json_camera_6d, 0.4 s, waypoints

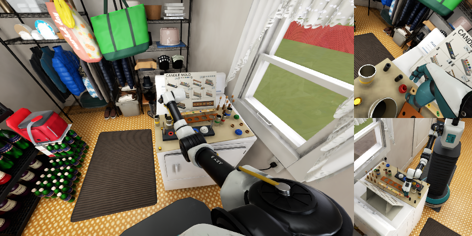R -43 -49 860, 0 73 68, -36 -64 68, 37, tips 15 20 124, 24 73 125, 6 72 125, -10 40 66, -21 39 59. Base. Head -26 43. Camera 1558, 0 -73 -69
{"arm": {"position": [-0.043, -0.049, 0.860], "rotation": [-0.933, 0.248, -0.260, -0.359, -0.636, 0.683], "gripper": 0.037, "thumb": [0.015, 0.020, 0.124], "index": [0.024, 0.073, 0.125], "middle": [0.006, 0.072, 0.125], "ring": [-0.010, 0.040, 0.066], "little": [-0.021, 0.039, 0.059]}, "base": [0.000, 0.000, 0.000], "head": [-0.451, 0.752]}

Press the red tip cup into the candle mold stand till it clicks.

{"arm": {"position": [-0.044, -0.039, 0.873], "rotation": [-0.933, 0.249, -0.258, -0.359, -0.643, 0.677], "gripper": 0.037, "thumb": [0.015, 0.021, 0.124], "index": [0.024, 0.072, 0.125], "middle": [0.006, 0.072, 0.125], "ring": [-0.010, 0.040, 0.066], "little": [-0.021, 0.039, 0.059]}, "base": [0.000, 0.000, 0.000], "head": [-0.451, 0.752]}
